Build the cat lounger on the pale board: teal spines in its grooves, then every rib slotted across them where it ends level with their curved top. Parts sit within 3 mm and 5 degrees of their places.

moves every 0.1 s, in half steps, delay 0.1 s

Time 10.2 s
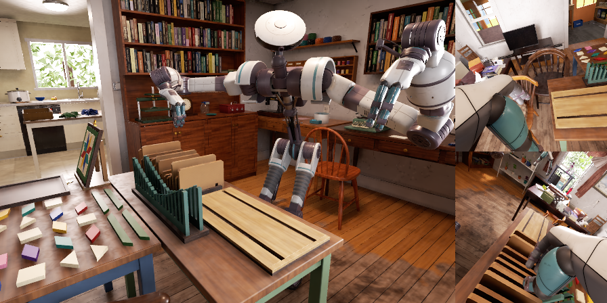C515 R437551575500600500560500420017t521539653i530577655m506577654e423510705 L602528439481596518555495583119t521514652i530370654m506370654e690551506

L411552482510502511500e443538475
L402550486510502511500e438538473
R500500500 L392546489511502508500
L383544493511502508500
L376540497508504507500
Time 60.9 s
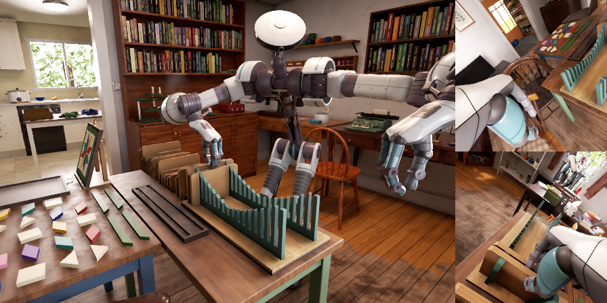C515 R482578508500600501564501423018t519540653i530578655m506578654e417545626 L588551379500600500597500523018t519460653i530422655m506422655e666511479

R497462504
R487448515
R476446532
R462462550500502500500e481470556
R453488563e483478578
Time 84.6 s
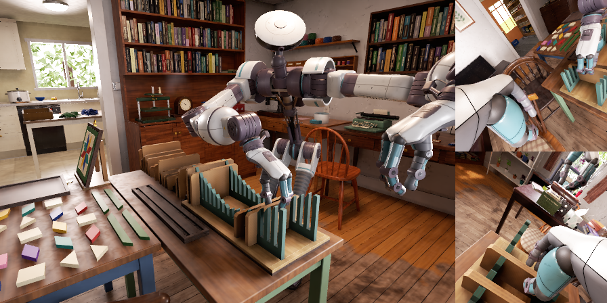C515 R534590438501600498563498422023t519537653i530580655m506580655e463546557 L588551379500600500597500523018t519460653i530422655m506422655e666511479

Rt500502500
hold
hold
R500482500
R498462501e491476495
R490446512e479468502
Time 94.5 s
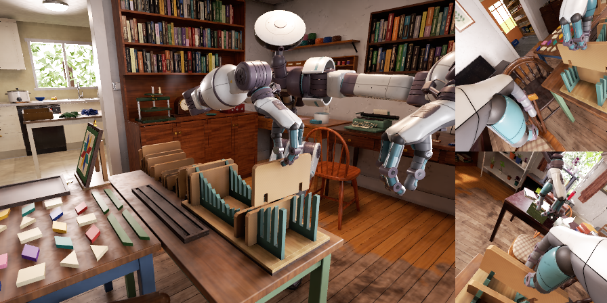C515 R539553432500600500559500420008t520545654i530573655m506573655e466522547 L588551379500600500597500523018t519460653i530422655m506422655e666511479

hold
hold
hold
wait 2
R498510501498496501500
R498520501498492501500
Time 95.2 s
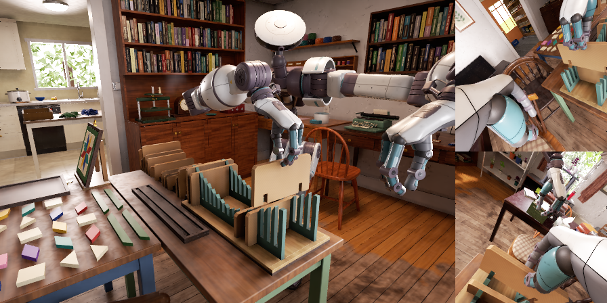C515 R539553432500600500559500420008t520545654i530573655m506573655e466522548 L588551379500600500597500523018t519460653i530422655m506422655e666511479

R498526501
R500522500
R500524500500498500500
R501526502
R501540502
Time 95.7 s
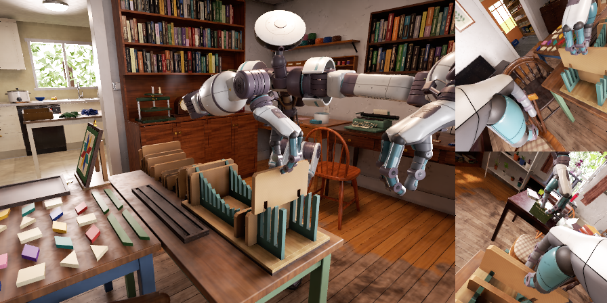C515 R539559432499600499563500422008t520545654i530573655m506573655e466526548 L588551379500600500597500523018t519460653i530422655m506422655e666511479

R500552500
R500564500e499530507
R500564500e499528507
R498556501
R500542500
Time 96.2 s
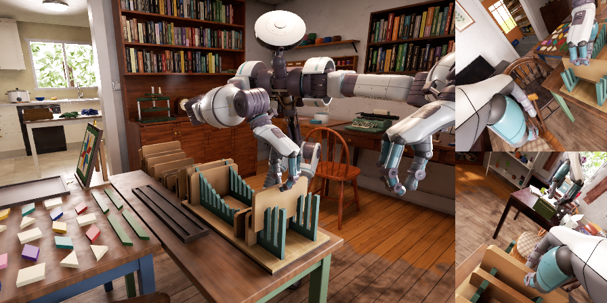C515 R539573432499600500563500422008t520545654i530573655m506573655e467533550 L588551379500600500597500523018t519460653i530422655m506422655e666511479

R501534502
R501528502
R500528500
R500528500
R500518500
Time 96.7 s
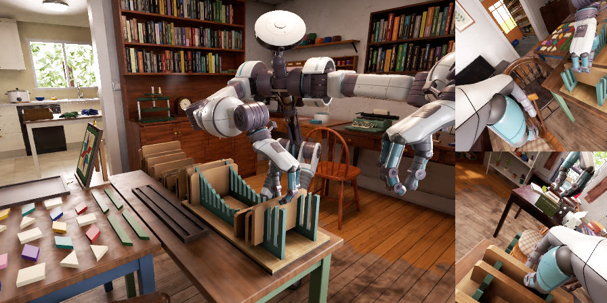C515 R539583432500600499563500422008t520545654i530573655m506573655e467538551 L588551379500600500597500523018t519460653i530422655m506422655e666511479

hold
hold
hold
R500500500
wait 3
Rt498490500i500508500m500508500
Rt499489499m500509499
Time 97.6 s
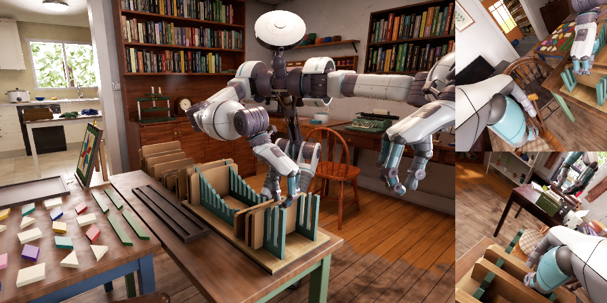C515 R539585432500600499563500422008t520545654i530573655m506573655e468540551 L588551379500600500597500523018t519460653i530422655m506422655e666511479

Ri500508500
Rm500504500
Rt500502500i500499500m500499500
Rt500505500
Ri500497500m500498500
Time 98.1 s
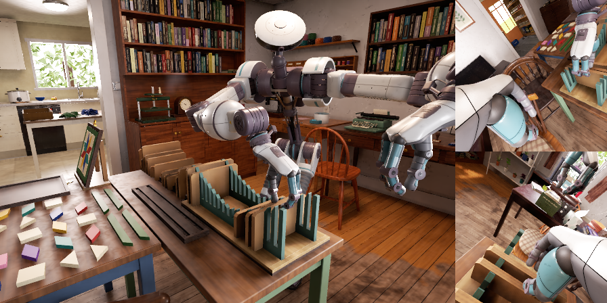C515 R539585432500600499563500422026t519535653i530582655m506582654e468540551 L588551379500600500597500523018t519460653i530422655m506422655e666511479

hold
hold
Rt500501500
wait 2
R501482502
R499462503
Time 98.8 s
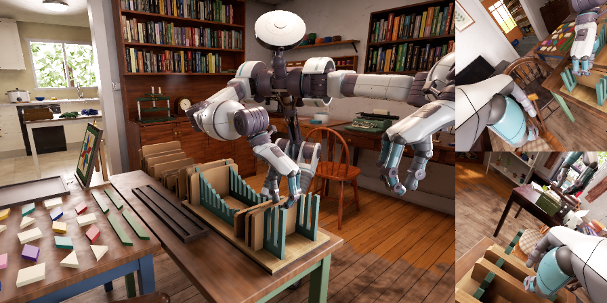C515 R539585432500600499563500422019t520540653i530579655m506580654e468540551 L588551379500600500597500523018t519460653i530422655m506422655e666511479

R492440511e480466501
R481428525e465462511
R464426544e445470529
R451438564e433482544
R440460577e424492558
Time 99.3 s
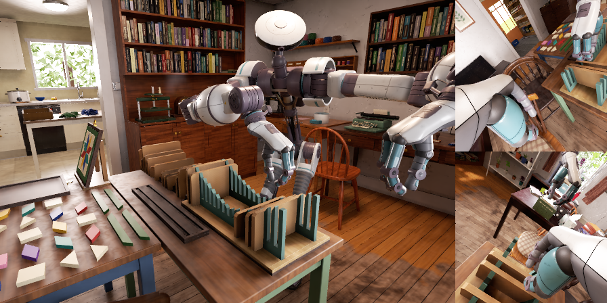C515 R534568440499600499563499422019t520540653i530579655m506580654e460532554 L588551379500600500597500523018t519460653i530422655m506422655e666511479

R434478584502502499500e420500568
R433492586e423508574
R433498586e429510577
R433500586e433510582
R431500587e437506585
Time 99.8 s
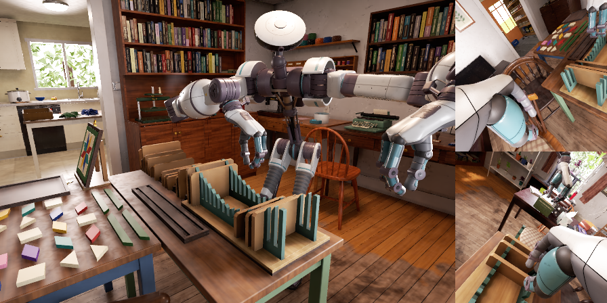C515 R516563462499600498562499421019t520540653i530579655m506580654e440533573 L588551379500600500597500523018t519460653i530422655m506422655e666511479

R431502587504502498500e440506587
R431500587e444504590
R432502589e448504593
R434502588e453502595
R433502586e456498597
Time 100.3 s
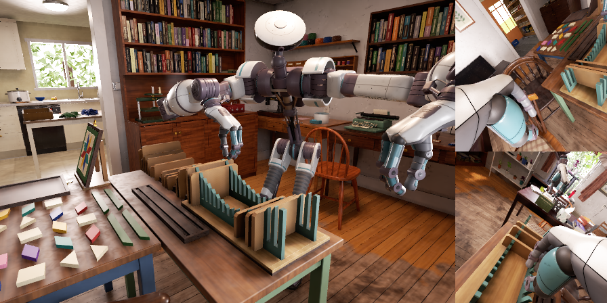C515 R499563486500600499561499421019t520540653i530579655m506580654e424534597 L588551379500600500597500523018t519460653i530422655m506422655e666511479

R431500587502502499500
R432504589
R433508586
R434522584
R438536577e483498602
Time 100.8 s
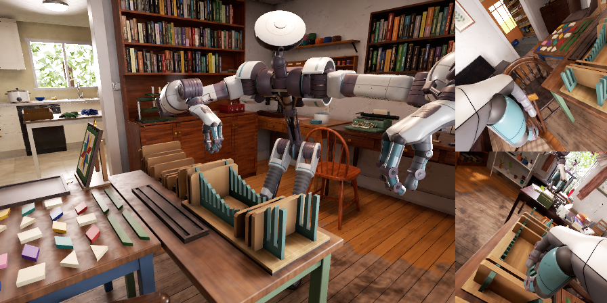C515 R479565512500600499560499420019t520540653i530579655m506580654e413534631 L588551379500600500597500523018t519460653i530422655m506422655e666511479

R450546562
R465550546
R480546528
R490536512
R496520502
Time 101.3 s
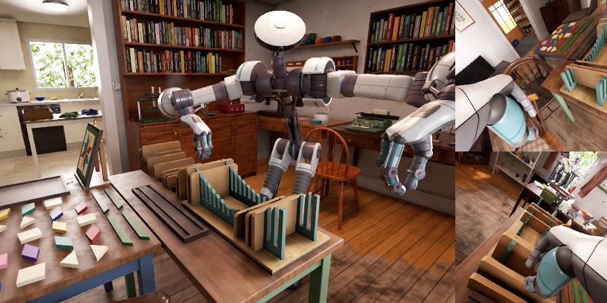C515 R471576523500600499560499420019t520540653i530579655m506580654e412536646 L588551379500600500597500523018t519460653i530422655m506422655e666511479

hold
hold
hold
R500510500503500501500
R500520500
R500526500
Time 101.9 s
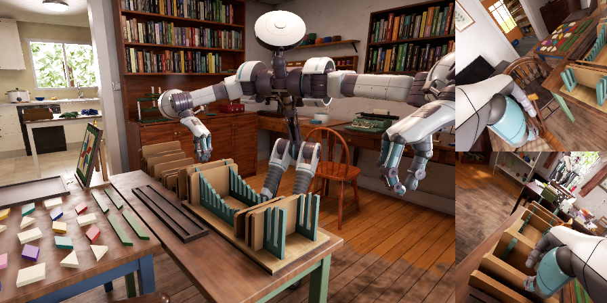C515 R471579523500600501560500420019t520540653i530579655m506580654e413537646 L588551379500600500597500523018t519460653i530422655m506422655e666511479

R501528502
R501528502
R501522502
R502512499
hold
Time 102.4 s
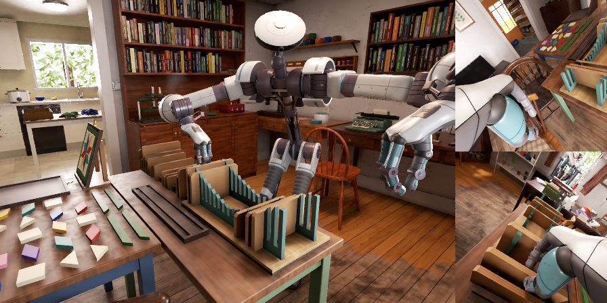C515 R471585523500600501560501420019t520540653i530579655m506580654e413540647 L588551379500600500597500523018t519460653i530422655m506422655e666511479

hold
hold
Rt500508500i500494500m499493500
hold
hold
Rt501506500i499496500m500497500
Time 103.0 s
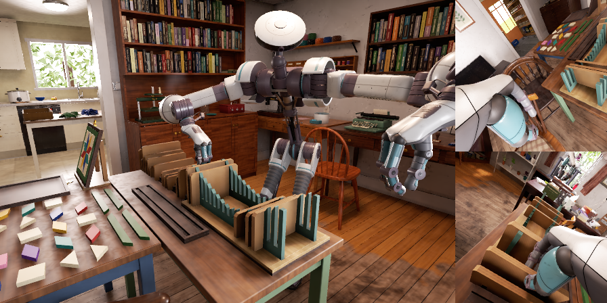C515 R471585523500600501560501420010t519544653i530575655m506575655e414540647 L588551379500600500597500523018t519460653i530422655m506422655e666511479

Rt501509499i499495499m501495499
Rt502513497i499493498m501494498
Rt502513496i500493497m501492497
Rt501510496i500494497m501491496
Rt501508497m501491495
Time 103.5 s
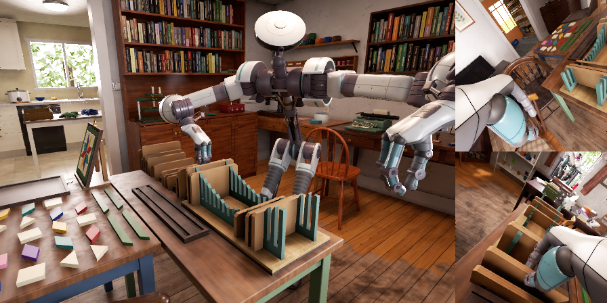C515 R471585523500600501560501420008t520546654i530574655m506574655e414540647 L588551379500600500597500523018t519460653i530422655m506422655e666511479

hold
hold
hold
R500484500
R500466500e495480498
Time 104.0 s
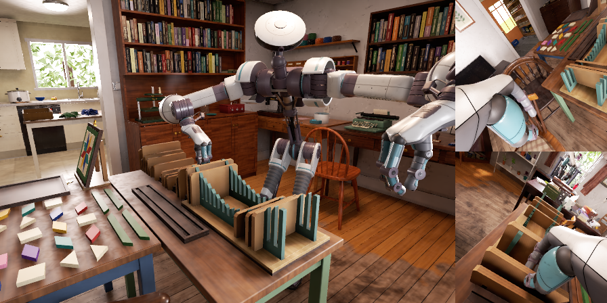C515 R471585523500600501560501420008t520544654i530573654m507573654e414540647 L588551379500600500597500523018t519460653i530422655m506422655e666511479

R499448498
R500436500
R500418500
R501402497
R505394491e491456473
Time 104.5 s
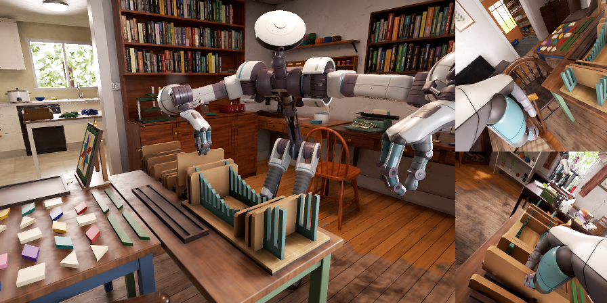C515 R471568523500600500560500420008t520544654i530573654m507572654e412534645 L588551379500600500597500523018t519460653i530422655m506422655e666511479

R513396485e494456461
R524402468e498460441
R536416451
R550436433
R559456420
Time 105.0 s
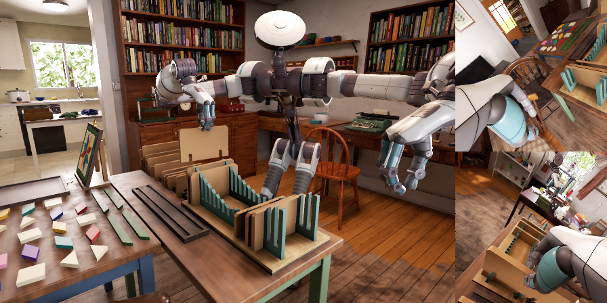C515 R477543515500600501561501420008t520544654i530573654m507572654e411523632 L588551379500600500597500523018t519460653i530422655m506422655e666511479

R563474415
R567486414e530488398
R567492414e535486403
R567492414e540488405
R567492414e545490406
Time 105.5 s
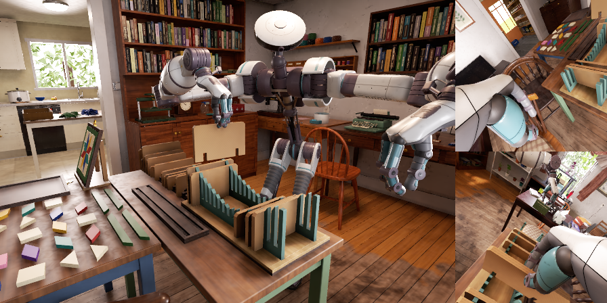C515 R494537492500600502561501420008t520544654i530573654m507572654e418519603 L588551379500600500597500523018t519460653i530422655m506422655e666511479

R567494414e549490409
R567492414e552488414
R566492412e557488416
R566492412496500500500e560486419
R567492414
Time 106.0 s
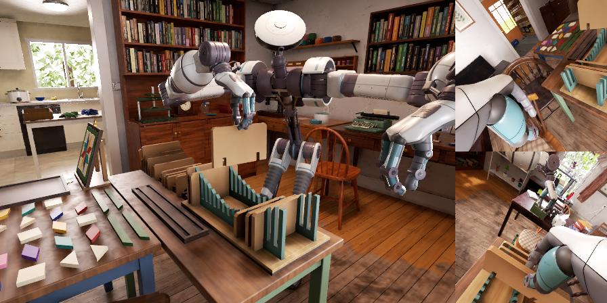C515 R512534468500600502561501420008t520544654i530573654m507572654e432516578 L588551379500600500597500523018t519460653i530422655m506422655e666511479

R567492414
R567494414
R564498413e576482432
R564502413e579478434
R563514415
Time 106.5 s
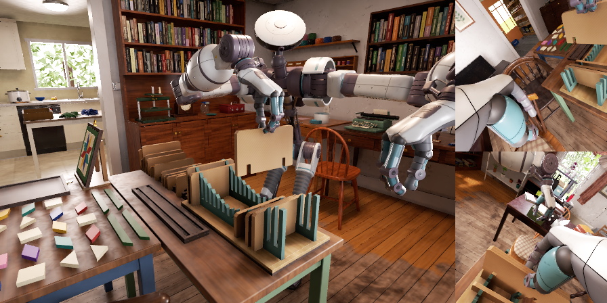C515 R530533444500600501561501421008t520544654i530573654m507572654e452511557 L588551379500600500597500523018t519460653i530422655m506422655e666511479

R560532422
R547546437e557492465
R532550453e536476478
R515544472e515476490
R505534488e500482500
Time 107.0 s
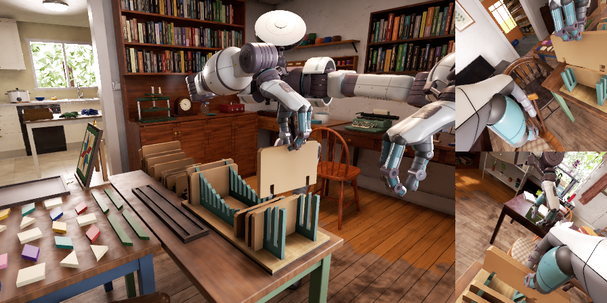C515 R543542427500600501561501421008t520544654i530573654m507572654e470507544 L588551379500600500597500523018t519460653i530422655m506422655e666511479

R498520496e495490503
hold
hold
hold
R500506500507496501500e513486491
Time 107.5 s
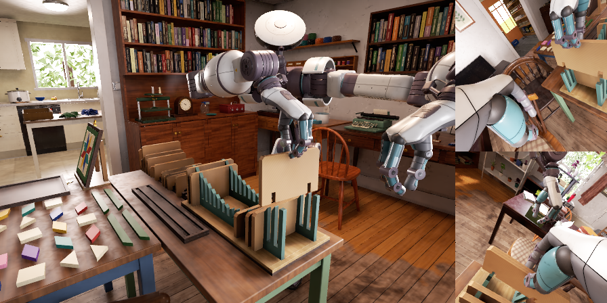C515 R543546426500600500560500420008t520544654i530573654m507572654e470505544 L588551379500600500597500523018t519460653i530422655m506422655e666511479

R499512498514492502500e529476486
R501512497512494501500e525484488
R500510500
R498518501
R498522501
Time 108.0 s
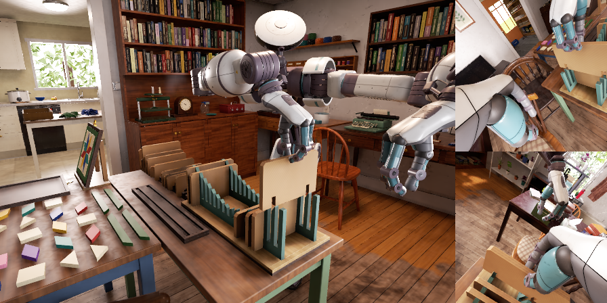C515 R543549427499600508563506423008t520544654i530573654m507572654e474502542 L588551379500600500597500523018t519460653i530422655m506422655e666511479

R500526500
R500530500
R500546500
R500564500e498530501
R500572500e499532503
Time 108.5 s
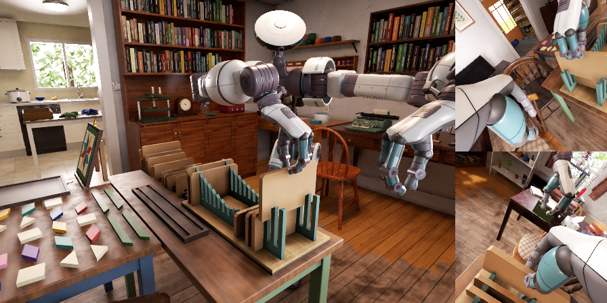C515 R543559427499600507563506423008t520544654i530573654m507572654e474507542 L588551379500600500597500523018t519460653i530422655m506422655e666511479

R498570501e499534503
R498562501
R501552502
R500538500
R500532500
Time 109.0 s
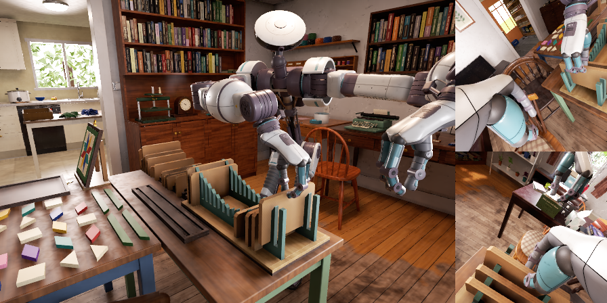C515 R543575427499600508563506423008t520544654i530573654m507572654e474516542 L588551379500600500597500523018t519460653i530422655m506422655e666511479

R500532500
R501530502
R500518500
R500506500
hold
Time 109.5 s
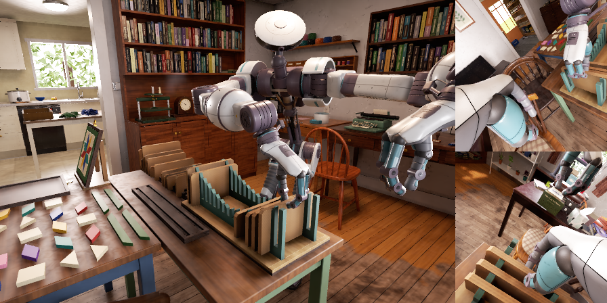C515 R543582427499600507563506423008t520544654i530573654m507572654e475521542 L588551379500600500597500523018t519460653i530422655m506422655e666511479

hold
Rt498488499i500508499m500509499
Rt499489499i500508500m501508499
Rt499489499i499508500m501508499
Rt499496500i500502501m500504501
Rt500502500i500498501m499499502
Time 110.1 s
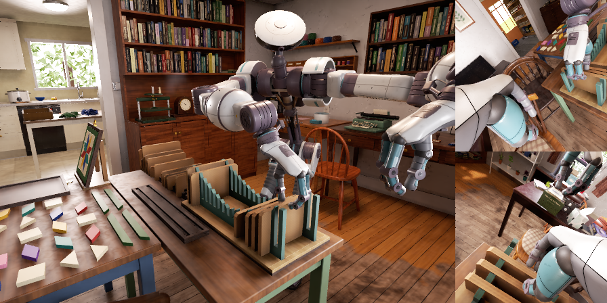C515 R543582427499600507563506423027t519533653i529581654m508580652e475521542 L588551379500600500597500523018t519460653i530422655m506422655e666511479

Rt500505500m498498502
Rt500505500i500497500m499497501
hold
Rt500502500
hold
hold
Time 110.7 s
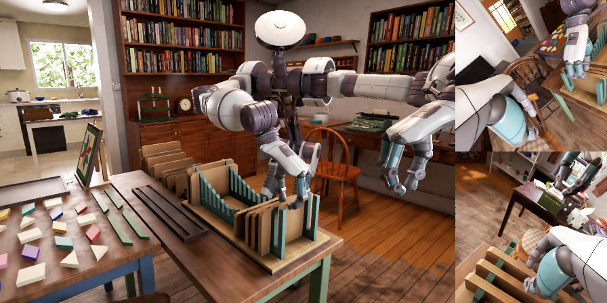C515 R543582427499600507563506423019t519538653i529578654m506578654e475521542 L588551379500600500597500523018t519460653i530422655m506422655e666511479

R500482500
R497462504e491472500
R490438512
R479424526
R463426547
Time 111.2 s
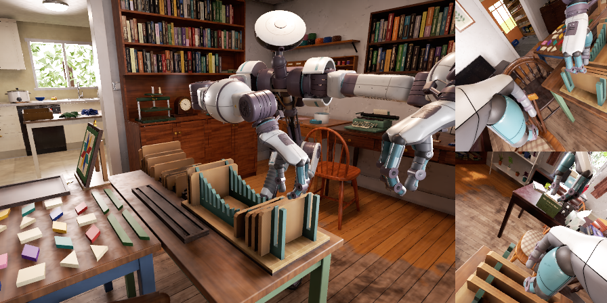C515 R542573428499600507563506423019t519539653i529578654m506578654e473516543 L588551379500600500597500523018t519460653i530422655m506422655e666511479

R450438565e417464550
R436460578e407472561
R432478585e408486567
R431494590502500499500e411498573
R431496590e415500580
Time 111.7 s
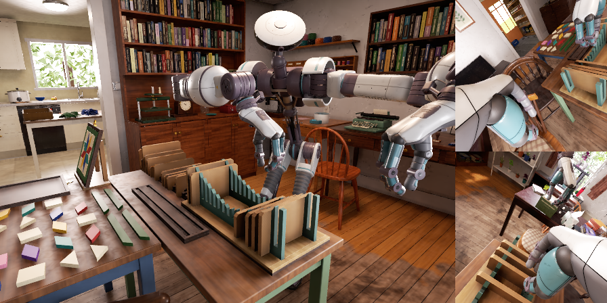C515 R527561448499600506563506423019t519539653i529578654m506578654e451508557 L588551379500600500597500523018t519460653i530422655m506422655e666511479

R431498590e422500581
R431500590502500499500e427502583
R431502590e429504591
R431502590e437502589
R431500590500500500500e441502594
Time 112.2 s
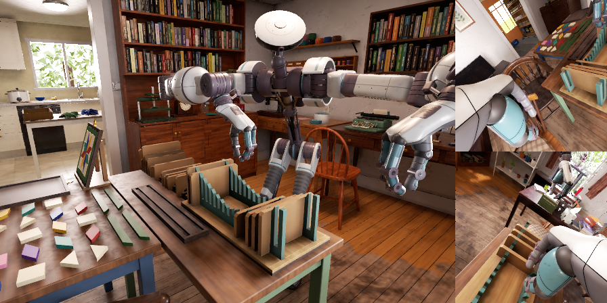C515 R509560472499600505563505423019t519539653i529578654m506578654e430508580 L588551379500600500597500523018t519460653i530422655m506422655e666511479

R431502590e444504599
R429502591e449504601
R431502590502502499500e454504605
R431500590e461502606
R431500590e466502608
